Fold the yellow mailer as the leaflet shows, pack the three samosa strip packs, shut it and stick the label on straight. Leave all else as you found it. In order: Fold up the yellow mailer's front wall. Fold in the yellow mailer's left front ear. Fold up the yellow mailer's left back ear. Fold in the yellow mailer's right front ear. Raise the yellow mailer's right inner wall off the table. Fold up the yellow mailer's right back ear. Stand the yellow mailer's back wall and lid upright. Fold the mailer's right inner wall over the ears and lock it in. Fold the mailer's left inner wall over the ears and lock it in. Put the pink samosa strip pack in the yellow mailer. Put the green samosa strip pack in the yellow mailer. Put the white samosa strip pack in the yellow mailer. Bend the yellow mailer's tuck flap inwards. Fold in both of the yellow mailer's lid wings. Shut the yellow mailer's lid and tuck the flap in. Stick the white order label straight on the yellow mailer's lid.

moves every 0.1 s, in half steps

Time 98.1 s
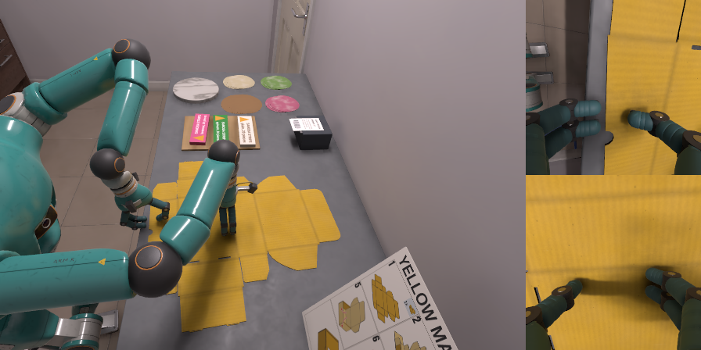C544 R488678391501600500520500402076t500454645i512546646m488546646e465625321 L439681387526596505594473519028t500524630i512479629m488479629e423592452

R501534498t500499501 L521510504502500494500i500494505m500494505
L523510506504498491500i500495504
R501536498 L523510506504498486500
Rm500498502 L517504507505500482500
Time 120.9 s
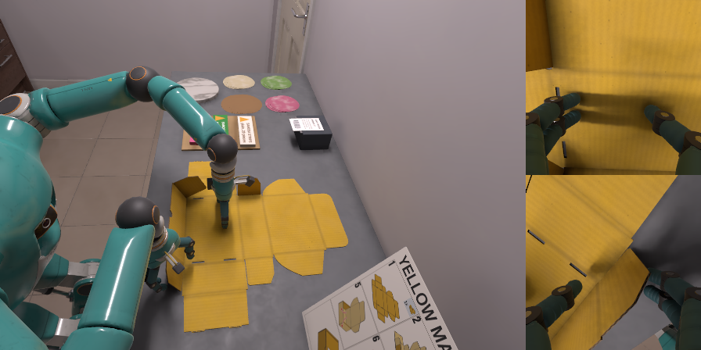C544 R461673347514598511435517426074t500454645i512544646m488545647e451618266 L487677397501600501515500401076t500546645i512453646m488453646e431606445

L499528502t500501500m500503501
R503500499
Li500503501
R504500501 Lm500503501
hold
R504502501 Lm500504501
Lm500504502
Lt500500501
Li500503502
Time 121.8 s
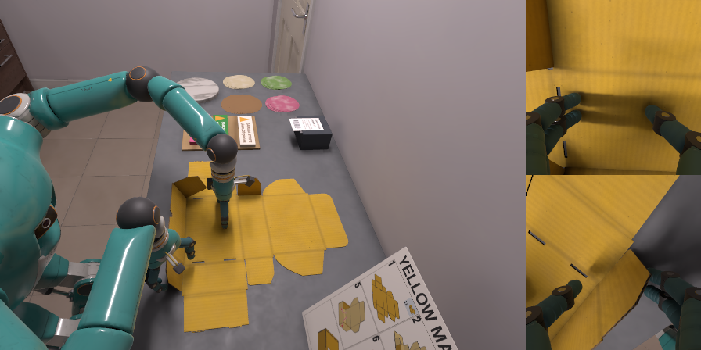C544 R462673347514598511435517426074t500454645i512544646m488545647e451618266 L487677398501600501515501401076t500547645i512454646m488454646e431606445

R510502499
R526502498 L500526500
R539500502500492500500 L500526500i500502500m500502500
R549494513500478500500 Lt500496500i500503500m500504500
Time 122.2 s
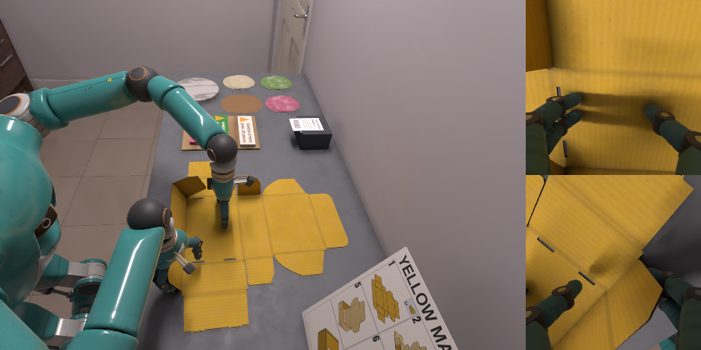C544 R468672347513598512439517423074t500454645i512545646m488545647e451619267 L487677398501600501515501401076t500547646i512454647m488454647e431606444

R553486526498464499500 Lt500492500i500506500m500506500
R547482538498454499500e523496537 Lt500490500i500508500m500508500
R534484549498446499500 Lt500491500i500507500
R521488559501440498500 Lt500493500i500506500m500506500
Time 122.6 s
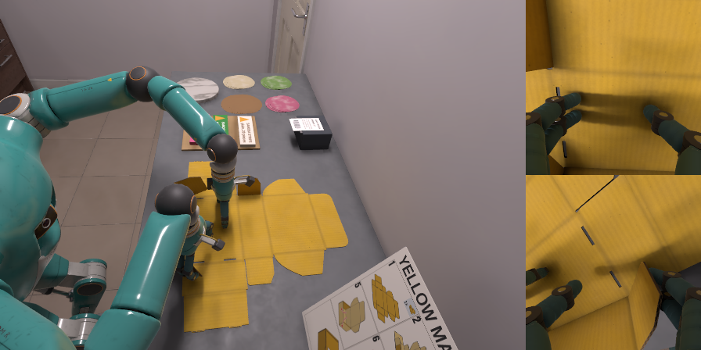C544 R476669357509598515471517406075t500454645i512546646m488545647e456619274 L487677398501600501515501401074t500545646i512454646m488454646e431606445

R506492564504440498500i500498500 Lt500496500i500505500m500505500
R489496563508442498500 Lt500497500i500504500m500504500
R475502560510450499500 Lt500499500i500503500m500503500
R463508555508464498500
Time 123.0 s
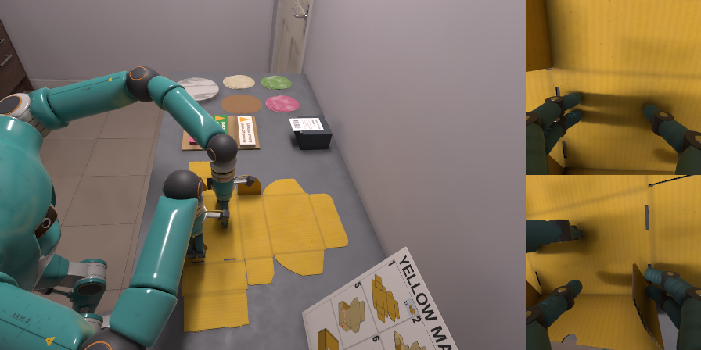C544 R472668370502597523510523403075t500454645i512545646m488547647e460622283 L487677397501600501515501401074t500545645i512454646m488454646e431606445

R463510548506480499500m500497500 Li500502501m500502501
R470512535 Lt500500501
R480510523502498501500
Rm500497500
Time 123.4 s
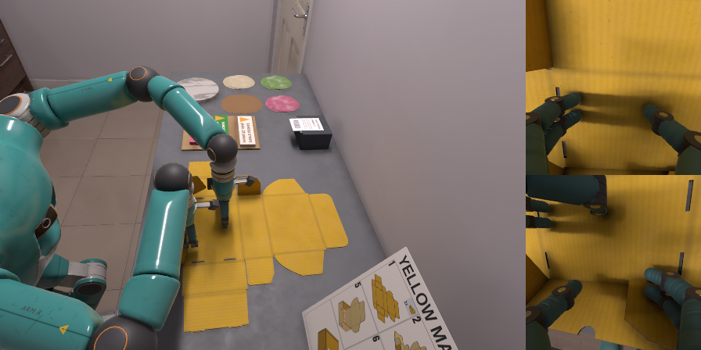C544 R466669377501597525516525404075t500454645i512545646m488546647e462624289 L487677397501600501515501401074t500545646i512454646m488453646e431606445

Rm500497500 Lt500501500
R503502499
hold
Li500501500
hold
R502504501
hold
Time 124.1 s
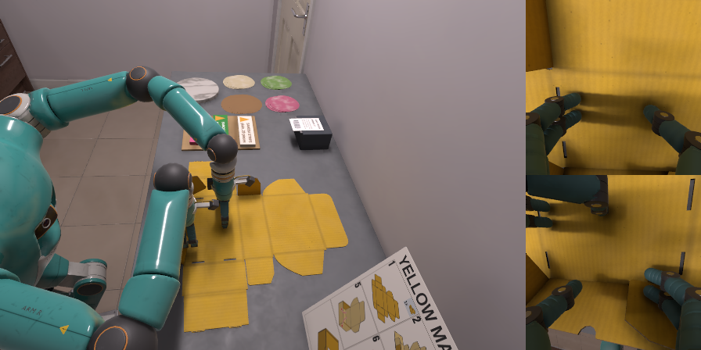C544 R466670377501597525516525404074t500454645i512545646m488544647e462624289 L487677398501600501515501401075t500545645i512454646m488454646e431606445

hold
hold
R511506491499500502500t500506494i500492490m500492490 Lm500501501
R522510478499500504500t500510489i500487484m500488484
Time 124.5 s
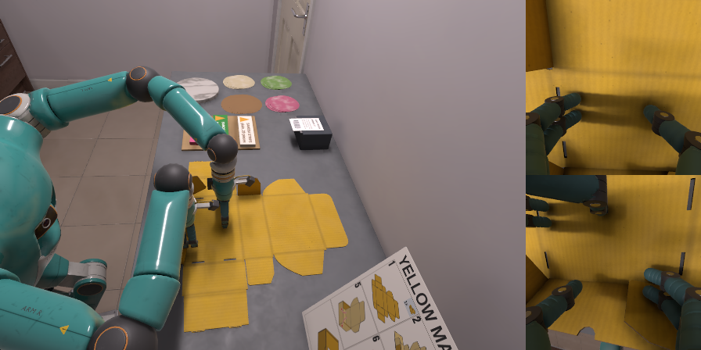C544 R466670376500597525516524404069t500455644i512542645m488541645e462624288 L487677398501600501515501401075t500545645i512454646m488454646e431607445

R537516462498500506500t500512485i500489486m500489486
R549518448498502506500t500510489i500490492m500490492
R555512436499502504500t500507494i500491498m500491498e480496451
R557502425501500503500i500495499m500495499
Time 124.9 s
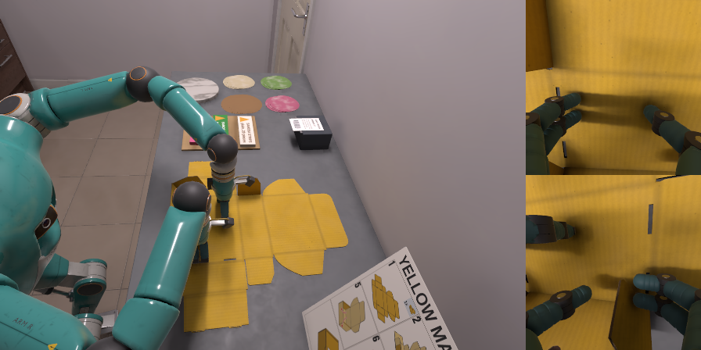C544 R476673365497597524514524404041t500470630i512527631m488527631e459625280 L487677398501600501515501401075t500545645i512454646m488454646e431606445

R555494417t500503500i500496500m500496500
R550490411t500505500
R536486406502500501500t500502499i500496499m500496499
R521488403503500502500t500503500i500499500m500499500
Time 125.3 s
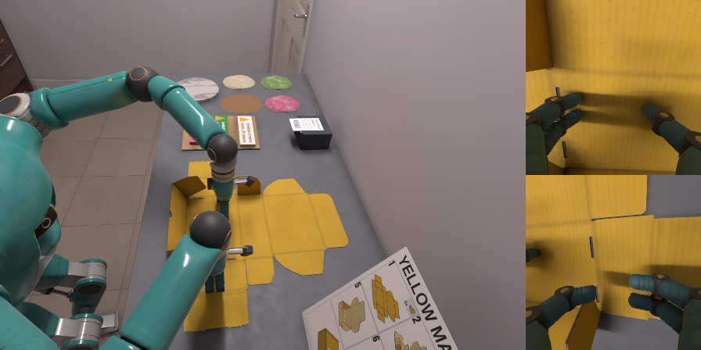C544 R486670346496597525514526404032t500474629i512523631m488523631e452623267 L487677398501600501515501401075t500545645i512454646m488454646e431606445

R516500405504500501500t500502499i500498499m500497499
R513516405t500506498i500495498m500495498
R510530413502500501500t500501500i500501500m500501500
R508538426i500502501
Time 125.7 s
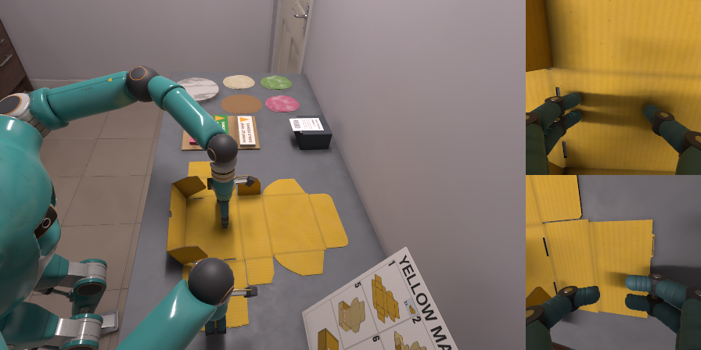C544 R488673325496596528514528405025t500478628i512520629m488520629e441621254 L487677397501600501515501401075t500545645i512454646m488454646e431606445

R506540458
R503540485
R502536501e502504501
R502530504e502504501
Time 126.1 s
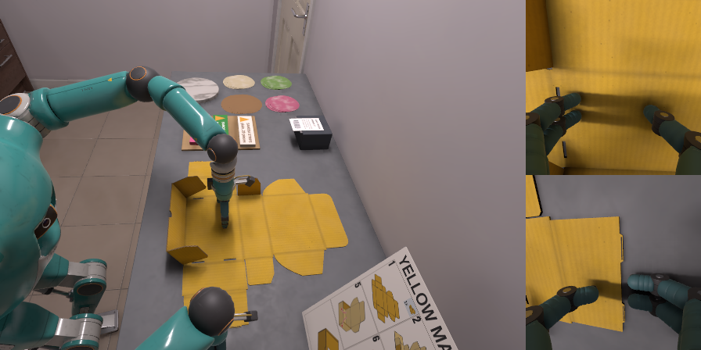C544 R488681320496596528514528405030t500476629i512522630m488522630e438621251 L487677397501600501515501401075t500545645i512454646m488454646e431606445

R501520503e502504501
Re502504501
Rm500502502
Ri500502502
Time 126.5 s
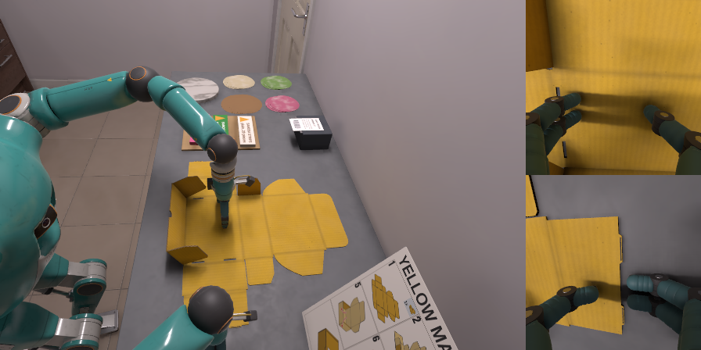C544 R488681319497596526514527405029t500476629i512522629m488522629e438621252 L487677398501600501515501401075t500545645i512454646m488454646e431606445

R501518506m500502503
R506518513503498502500
R508518520i500503503m500503503
R510516521505498503500m500503503
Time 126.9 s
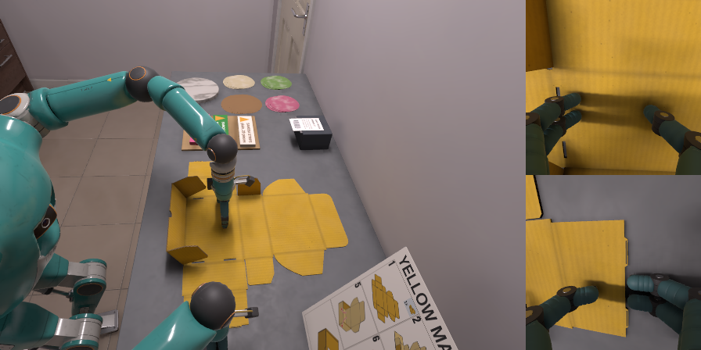C544 R489681321496596526515526405030t500476629i512522629m488522629e440622253 L487677398501600501515501401075t500545645i512454646m488454646e431607445

R509516518509498504500m500503504
R506510513518498505500i500503503
R504504508524498504500i500502503m500502504
R504498508528498504500
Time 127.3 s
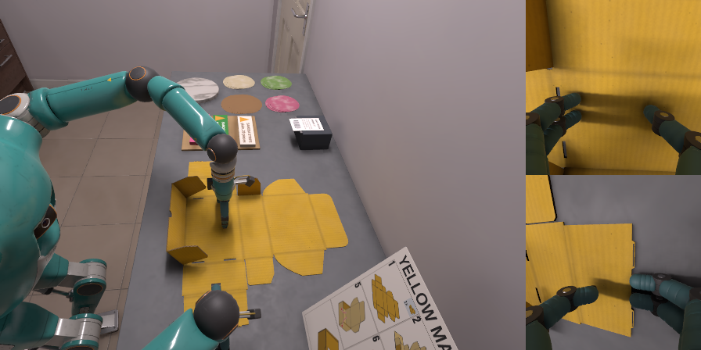C544 R490679322494593537515537408033t500476629i512525632m488525632e439622252 L487677398501600501515501401075t500545645i512454646m488454646e431607445

R504490508530498506500
R502480511528498502500i500498500
R502470516523498498500i500496499m500496499
R499464523513498494500i500494499m500494498
